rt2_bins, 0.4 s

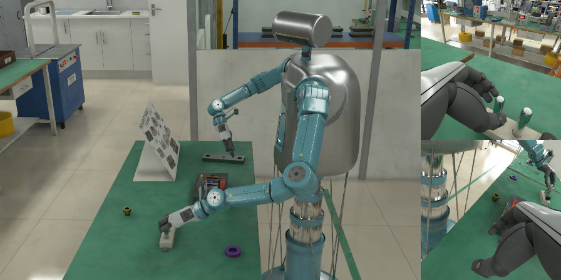R 324 -220 102, -34 -1 -94, 1 100 -1, 34, tips 15 13 124, 15 80 126, 6 43 74. L 543 383 81, 51 -52 -69, -71 -70 0, 29, tips 16 -24 124, 24 -69 125, 6 -69 125. Base. Camera 308 1810 983, 5 -93 -38, -100 -5 -1

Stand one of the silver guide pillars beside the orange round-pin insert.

0 128 128 128 128 128 128 163 128 128 128 128 128 128 128 128 128 131 125 125 128 128 128 192 128 125 128 128 131 128 128 132 128 128 128 128
